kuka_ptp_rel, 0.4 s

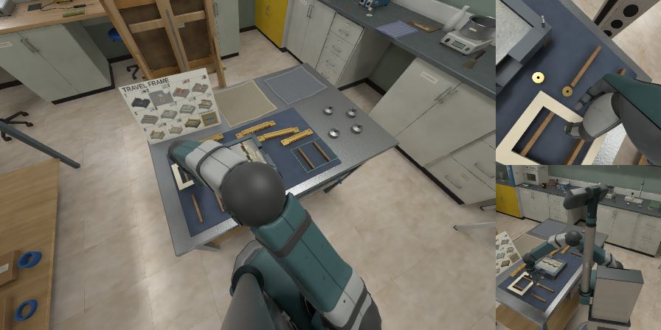R joints -91 46 82 52 -154, 77 595 93, 26 54 -80, -34 -73 -60, 16, tips 15 25 124, 15 69 126, 7 43 74. Torso joints 690. Base. Head 44 61. Camera -13 219 764, 35 34 -87, 69 -72 0

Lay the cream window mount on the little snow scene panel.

PTP_REL {A1 -1.30, A2 3.21, A3 -1.62, A4 -1.87, A5 -3.86}
GRIP(15.8)
